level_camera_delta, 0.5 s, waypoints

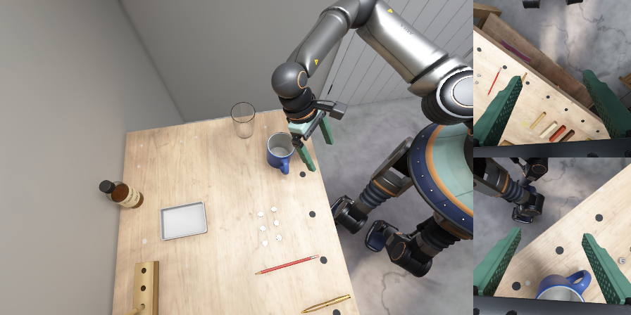R 170 561 244, 43 85 -32, -60 0 -80, 80. L 407 312 -61, 0 100 0, 79 0 -62, 80. Camera 689, -7 92 39, 100 8 0

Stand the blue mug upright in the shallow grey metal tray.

R475489525500517500464 L500500500
